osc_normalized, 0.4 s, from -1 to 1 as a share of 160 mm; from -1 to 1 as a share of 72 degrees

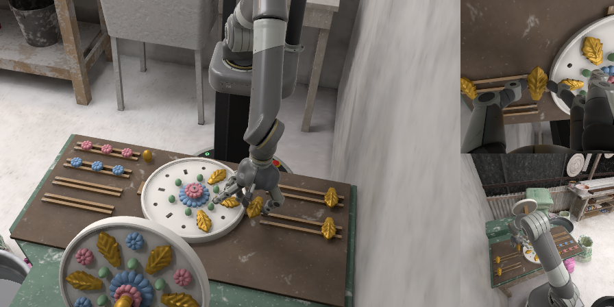R 587 114 875, 0 0 -100, -23 -97 0, 37, tips 0 -32 176, 30 107 171, 0 28 178, -30 95 176. Camera 1484 138 1959, -70 -8 -70, -16 99 4

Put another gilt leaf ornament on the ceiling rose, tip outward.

[0.084, -0.759, 0.000, -0.001, -0.001, -0.138, 0.71, 0.000, 0.000, 0.000, 0.000, 0.000, 0.000, 0.000, 0.000, 0.000, 0.000, 0.000, 0.000]
